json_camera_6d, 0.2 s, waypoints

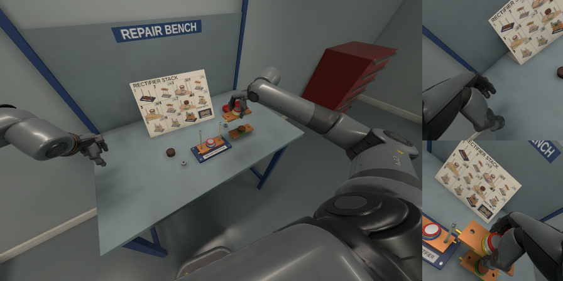R 128 -140 694, -1 68 73, -53 -63 57, 50, tips 17 14 124, 27 80 125, 6 80 125, -13 42 57. L -405 57 523, 0 68 74, 46 65 -60, 53, tips 17 -11 123, 27 -81 125, 6 -81 124, -13 -40 66. Base. Head -20 47. Camera 593, 0 -68 -73
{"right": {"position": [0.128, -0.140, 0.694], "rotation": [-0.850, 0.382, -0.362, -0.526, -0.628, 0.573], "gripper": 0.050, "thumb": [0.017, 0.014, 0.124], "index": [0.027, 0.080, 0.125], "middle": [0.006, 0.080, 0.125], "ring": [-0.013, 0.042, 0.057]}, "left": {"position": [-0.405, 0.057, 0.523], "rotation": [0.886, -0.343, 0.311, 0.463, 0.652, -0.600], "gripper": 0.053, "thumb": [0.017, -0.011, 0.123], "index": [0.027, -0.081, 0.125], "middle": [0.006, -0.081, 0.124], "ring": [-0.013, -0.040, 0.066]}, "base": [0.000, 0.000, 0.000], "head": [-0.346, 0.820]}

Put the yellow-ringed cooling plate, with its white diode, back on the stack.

{"right": {"position": [0.048, -0.113, 0.650], "rotation": [-0.854, 0.377, -0.358, -0.520, -0.631, 0.576], "gripper": 0.035, "thumb": [0.020, 0.047, 0.116], "index": [0.026, 0.064, 0.122], "middle": [0.006, 0.065, 0.121], "ring": [-0.013, 0.041, 0.057]}, "left": {"position": [-0.405, 0.058, 0.522], "rotation": [0.886, -0.343, 0.310, 0.463, 0.653, -0.599], "gripper": 0.053, "thumb": [0.017, -0.011, 0.124], "index": [0.027, -0.082, 0.125], "middle": [0.006, -0.081, 0.124], "ring": [-0.013, -0.040, 0.066]}, "base": [0.000, 0.000, -0.001], "head": [-0.349, 0.820]}
